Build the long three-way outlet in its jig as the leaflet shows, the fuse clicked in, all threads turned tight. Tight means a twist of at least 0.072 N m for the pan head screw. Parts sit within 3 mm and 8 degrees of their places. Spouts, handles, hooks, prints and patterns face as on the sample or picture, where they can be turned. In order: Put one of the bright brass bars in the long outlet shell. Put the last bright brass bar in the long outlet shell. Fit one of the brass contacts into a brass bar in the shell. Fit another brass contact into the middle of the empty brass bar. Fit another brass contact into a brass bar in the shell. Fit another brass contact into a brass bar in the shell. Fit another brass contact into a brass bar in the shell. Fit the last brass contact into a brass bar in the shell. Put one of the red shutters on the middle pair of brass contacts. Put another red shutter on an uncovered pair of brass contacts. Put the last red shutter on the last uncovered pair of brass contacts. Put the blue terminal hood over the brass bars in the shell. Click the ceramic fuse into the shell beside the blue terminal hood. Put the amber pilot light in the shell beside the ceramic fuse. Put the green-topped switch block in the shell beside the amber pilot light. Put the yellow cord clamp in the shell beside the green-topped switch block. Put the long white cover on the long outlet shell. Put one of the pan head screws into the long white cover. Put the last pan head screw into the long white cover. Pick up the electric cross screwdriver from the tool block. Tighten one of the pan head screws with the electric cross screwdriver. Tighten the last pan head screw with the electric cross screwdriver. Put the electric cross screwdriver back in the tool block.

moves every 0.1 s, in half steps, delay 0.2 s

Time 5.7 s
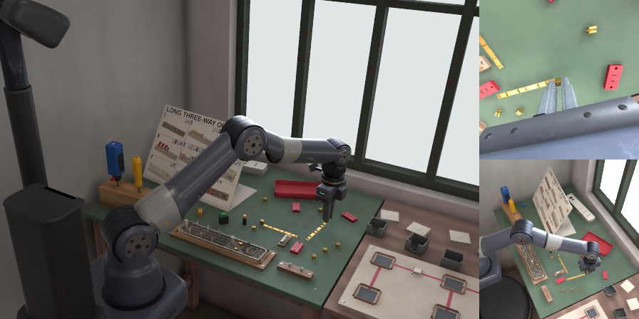C527 R575714567500600500563500578011e507628527

R388482461499558502500
R385486462499564502500
R385486462499566502500
R388486461499566502500
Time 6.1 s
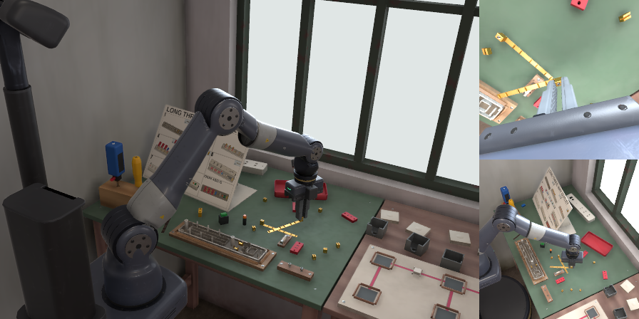C527 R551709560500600500588500547011e492608521

R386486460499568502500
R388488461501566503500
R388488461501564503500
R388490461500558500500
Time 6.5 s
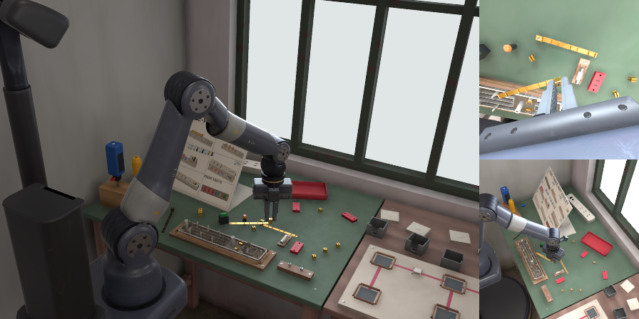C527 R530706552500600500600500505011e475595513

R391494464500550500500
R411504470499538502500
R437512478499524502500
R465512488501512503500
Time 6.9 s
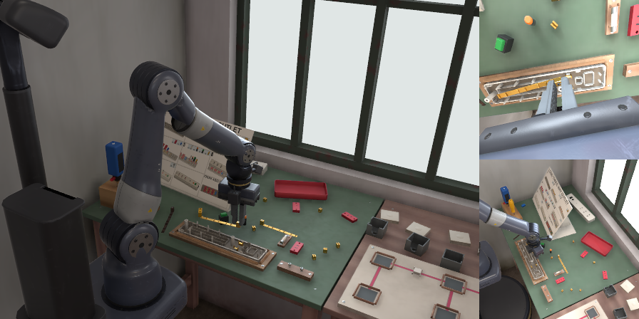C527 R504704543501600500591499459011e458588504

R486510495501506503500
R498506499
hold
hold
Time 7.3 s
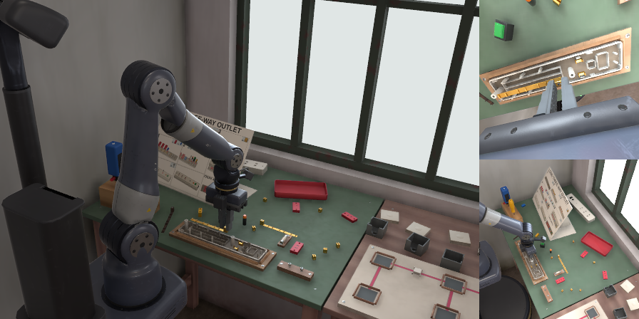C527 R497707541499600500587500451011e454586501

hold
hold
R502502501
hold
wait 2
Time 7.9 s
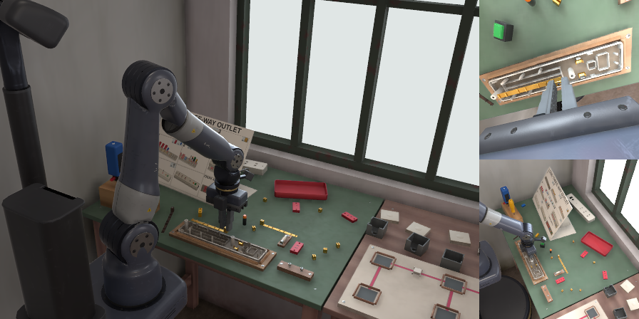C527 R497707541499600500587501451011e455587502

R500510500
R499522504
R498528506
R499528504
R501524503
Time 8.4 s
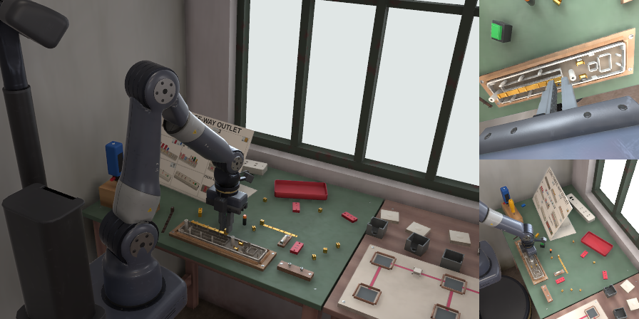C527 R497710542499600500587501451011e456587503

R500518500
R498514499
R498510499
R500508500
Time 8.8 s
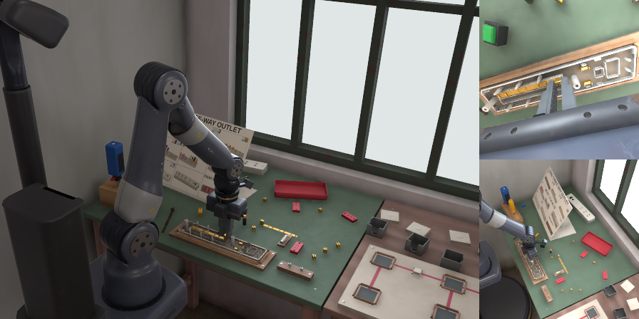C527 R497715542499600500587500451011e460589507

hold
hold
R501504498500500500510
R501504498500500500506
hold
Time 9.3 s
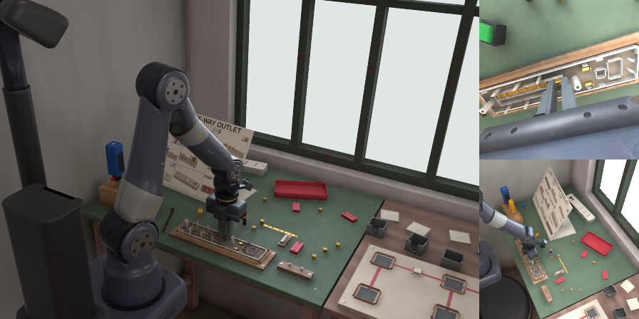C527 R497716542499600500587501451011e461589508

R500500500
hold
hold
hold
hold
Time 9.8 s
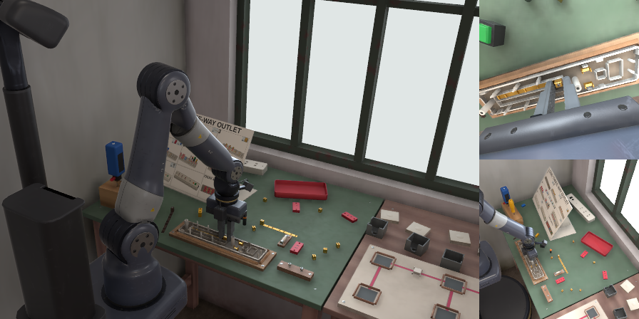C527 R497717542499600500587500451017e461589508

R500488500
R500476500
R503462502
R510454510500500500512
R532462532
R554478555
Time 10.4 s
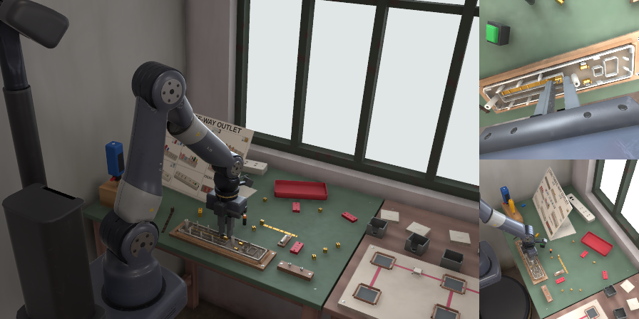C527 R497712543499600500587500451017e458588505

R568498567500502500500
R574510573
R574518573
R572522572
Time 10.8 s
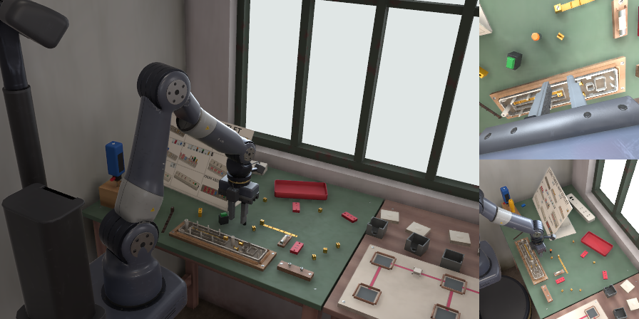C527 R508707553499600500587500450029e463590510

R561526559
R544528542501502498500
R526524525
R512516511
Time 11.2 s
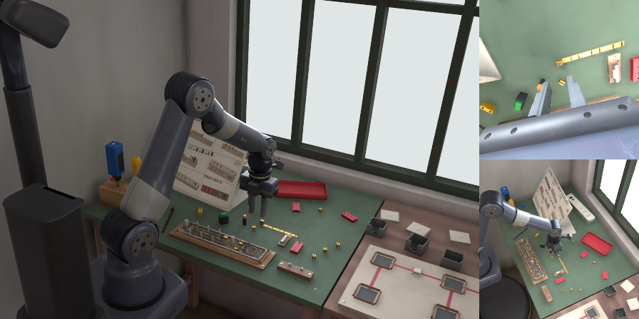C527 R522712568499600499587501450029e475599522

hold
hold
hold
hold
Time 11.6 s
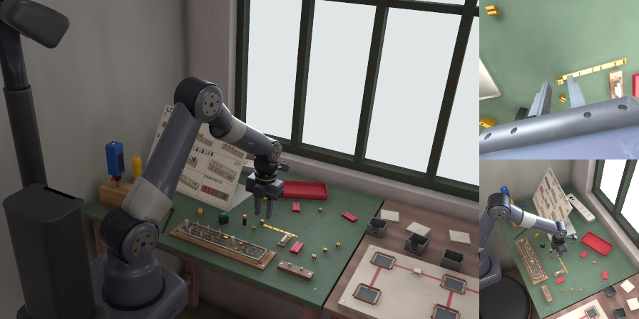C527 R526716572500600500586500449029e479603526

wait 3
R498504496
R498510496500500500492
R499514497
R499516497
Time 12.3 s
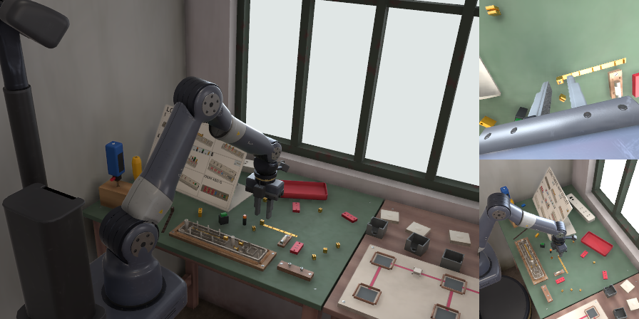C527 R526716572500600500586500449029e479603526

R499514497
R498510499
R498506499
hold
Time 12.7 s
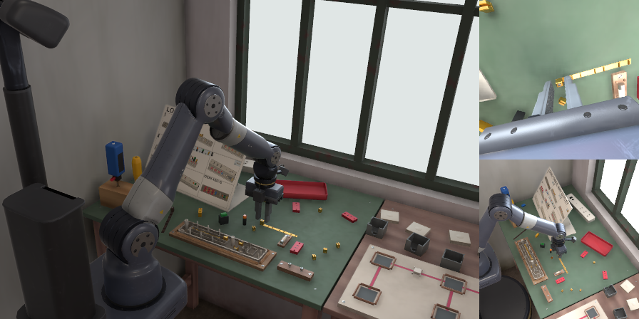C527 R526719571500600500586500449021e480604527

R500500500
R500500500500500500487
hold
hold
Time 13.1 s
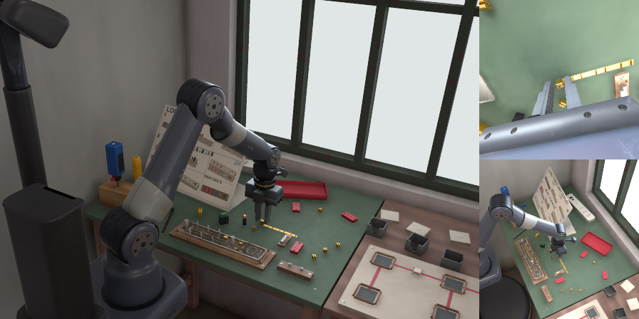C527 R526720571500600500586500449021e480604527

hold
hold
hold
hold
hold
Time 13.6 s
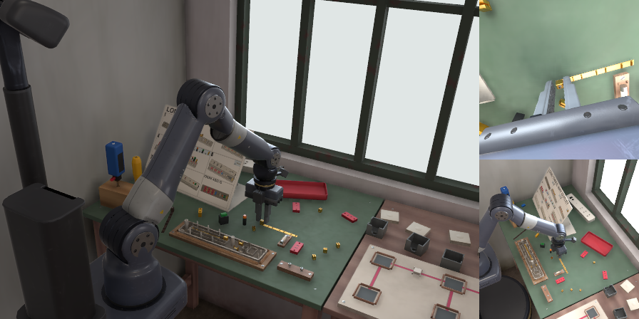C527 R526721571500600499586500449017e480604528

hold
R499498497500500500497
R499498497500500500497
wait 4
R500488500500502500500
R499478497500510500500
R497466493500528500500
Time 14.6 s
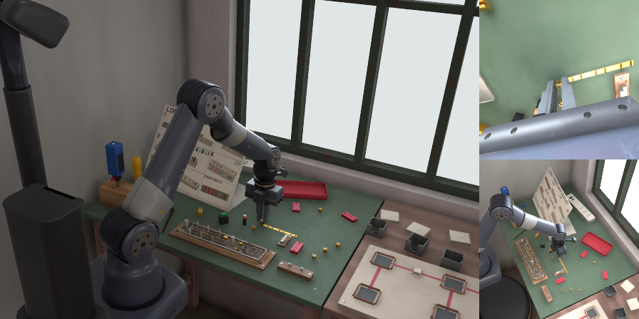C527 R526720571500600499586500449011e480604527

R496458485500544500500
R494458477500558500500
R491466467500566500500
R489474463500570500500
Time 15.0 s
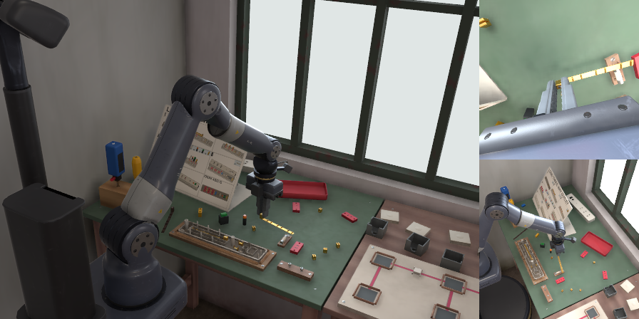C527 R525713569500600499571500430011e478601524

R489482460500570500500
R490488459500570500500
R490492462500570500500
R488494465498570499500
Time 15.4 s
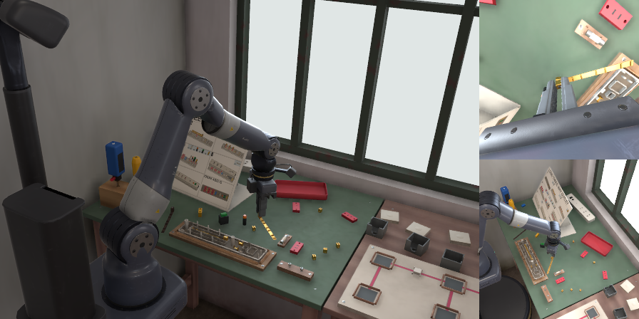C527 R523708561499600500526500404011e474596518

R487494466498570499500
R484494467500572500500
R481494467500572500500
R479494471500570500500
